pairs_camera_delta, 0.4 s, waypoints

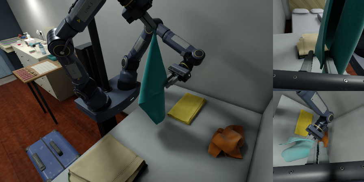R 65 -264 603, 66 46 59, 74 -29 -61, 3. L 145 -34 741, -76 63 -13, -51 -47 72, 24. Base. Camera 1600, -8 -81 -58

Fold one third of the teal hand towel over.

R: position x=+0 y=+0 z=+0 rotation rx=+0.0 ry=+0.1 rz=+0.0 grip=+3 | L: position x=+0 y=+0 z=+0 rotation rx=-0.1 ry=+0.2 rz=+0.1 | base forward=+0 left=+0 turn_left=+0.0
